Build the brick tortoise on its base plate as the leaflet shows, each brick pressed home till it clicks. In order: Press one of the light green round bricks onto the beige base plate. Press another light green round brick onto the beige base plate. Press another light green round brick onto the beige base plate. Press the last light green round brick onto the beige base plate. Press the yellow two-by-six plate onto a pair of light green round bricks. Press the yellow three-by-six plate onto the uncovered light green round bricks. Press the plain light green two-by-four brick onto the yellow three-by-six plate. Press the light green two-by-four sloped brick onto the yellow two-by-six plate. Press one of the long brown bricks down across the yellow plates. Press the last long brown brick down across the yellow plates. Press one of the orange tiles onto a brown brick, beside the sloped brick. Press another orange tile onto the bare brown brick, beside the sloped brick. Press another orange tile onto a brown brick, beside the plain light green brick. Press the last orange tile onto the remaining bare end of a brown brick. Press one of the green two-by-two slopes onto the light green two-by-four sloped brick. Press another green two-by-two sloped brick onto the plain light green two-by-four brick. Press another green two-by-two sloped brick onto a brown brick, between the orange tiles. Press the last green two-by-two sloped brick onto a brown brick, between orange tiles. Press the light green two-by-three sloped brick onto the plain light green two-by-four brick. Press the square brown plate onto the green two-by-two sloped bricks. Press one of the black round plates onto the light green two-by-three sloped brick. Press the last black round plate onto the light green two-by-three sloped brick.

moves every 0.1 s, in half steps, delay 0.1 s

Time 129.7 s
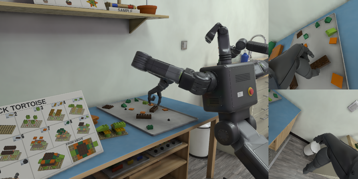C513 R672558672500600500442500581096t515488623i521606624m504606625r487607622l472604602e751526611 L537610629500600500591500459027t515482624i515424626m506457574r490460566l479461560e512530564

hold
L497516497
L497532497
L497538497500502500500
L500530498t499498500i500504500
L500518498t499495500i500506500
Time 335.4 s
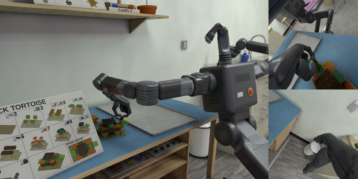C513 R672558672500600500442500581096t515488623i521606624m504606625r487607622l472604602e750526610 L486602536500600500401500488000t518465606i522446609m506455563r490457556l478458551e516555486

hold
L501498504
hold
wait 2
L501504504
L501508506500498500500t503492496
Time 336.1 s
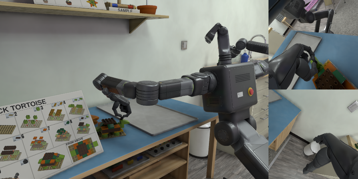C513 R672558672500600500442500581096t515488623i521606624m504606625r487607622l472604602e750526611 L486602537500600500401500488000t518465606i522446609m506455563r490457556l478458551e516555486

L501508506
L499506504
L499506502
L500508500
hold
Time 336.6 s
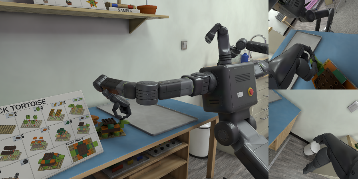C513 R672558672500600500442500581096t515488623i521606624m504606625r487607622l472604602e750526611 L486604538500600500401500487000t519465607i522446609m506455563r490457556l478458551e516555487

hold
hold
L500504502
L500510502
L500512502
L500512500
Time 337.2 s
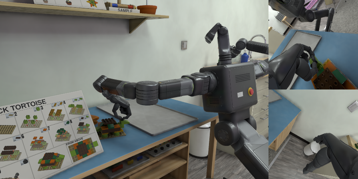C513 R672558672500600500442500581096t515488623i521606624m504606625r487607622l472604602e750526611 L486605537500600500401500488000t520465606i522446609m506455563r490457556l478458551e516555487

L500510500
hold
hold
L500504500t501493498i498506497
L500500500t500498499i499502499
L499498502t500501500i501500500
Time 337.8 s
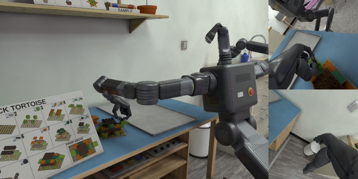C513 R672558672500600500442500581096t515488623i521606624m504606625r487607622l472604602e750526611 L487605537500600500401500488000t519466606i521446608m506455563r490457556l478458551e516555487

L499496502t501502500i502499500
L500492502t501503500i501498500
L500488502t500503500i500496500m500500501
L500478502t499506501i499490500m500501505r500500503l500501501
L500472502t498503500i497491500m500502507r500502506l501502505
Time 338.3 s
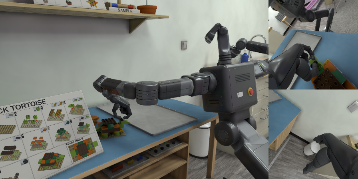C513 R672558672500600500442500581096t515488623i521606624m504606625r487607622l472604602e750526611 L486604537500600500401500487005t520469606i522443608m506455564r490457556l478458551e516555487

L500476502t498501500m500501507r500504506l500502504
Li497498500m500500506r500502505l501502506
Lr500500503l500501504
Lm500500503r500499503l501501504
Li499500500r500500502l500500502
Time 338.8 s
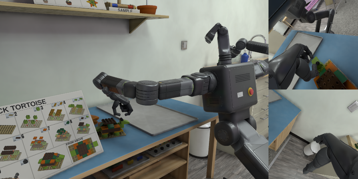C513 R672558672500600500442500581096t515488623i521606624m504606625r487607622l472604602e750526610 L486601538500600500401500487010t518471606i518436608m506457573r490459564l479461558e516555487

Lm500500501e500494500
Lr500501501
hold
hold
Le500504498
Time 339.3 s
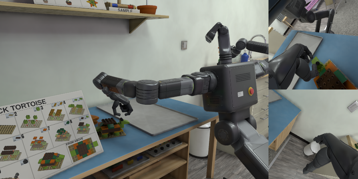C513 R672558672500600500442500581096t515488623i521606624m504606625r487607622l472604602e751526611 L486601538500600500401500487010t518471606i518436608m506457574r490460566l479461559e516554487

Le500502498
Le500502498
Le500500498
Le500500498
Le500500498
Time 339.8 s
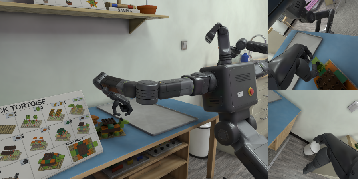C513 R672558672500600500442500581096t515488623i521606624m504606625r487607622l472604602e750526611 L486601538500600500401500487010t518471606i518436608m506457574r490460566l479461559e516554487

Le500498498
Le500500498
Le500500498
L500500500e500500498
Le500498498
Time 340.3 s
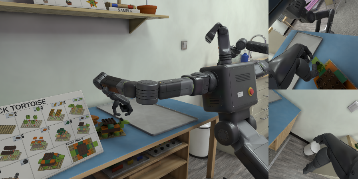C513 R672558672500600500442500581096t515488623i521606624m504606625r487607622l472604602e750526611 L486601538500600500401500487010t518471606i518436608m506457574r490460566l479461559e516554487

Le500498498
Le500500498
Le500500498
Le500500498
Le500498498
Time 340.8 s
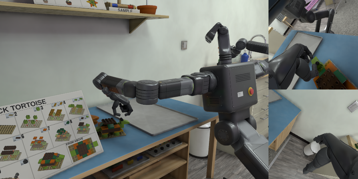C513 R672558672500600500442500581096t515488623i521606624m504606625r487607622l472604602e751526611 L486601537500600500401500487010t518471606i518436608m506457574r490460566l479461559e516554487

L498490500t500504500i500496500e498498500
L492468500t499509500i499491500e496500507
Re500502500 L484446500t498514503i498486501e493486512
Re500502500 L477434499t497513507i498485507e492448516
Re500500500 L472434496t497510506i498490506e508304550
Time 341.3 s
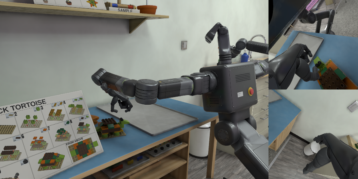C513 R672558672500600500442500581096t515488623i521606624m504606625r487607622l472604602e750526611 L484594537499600501401499487026t516482608i516425609m506457574r490460566l479461559e515554488

L466430496e504298561
L454412507
L447398535
L444396560t501500500
hold
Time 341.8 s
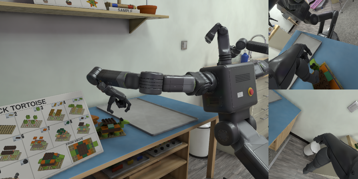C513 R672558672500600500442500581096t515488623i521606624m504606625r487607622l472604602e750526611 L482590526502600503403503477037t514489613i515417614m506457574r490460566l479461559e520543483

hold
hold
hold
L495498524
hold
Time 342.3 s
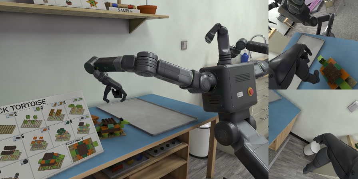C513 R672558672500600500442500581096t515488623i521606624m504606625r487607622l472604602e750526610 L477580537501600500401501488037t515489613i515417614m506457574r490460566l479461559e515526498

hold
hold
hold
hold
hold
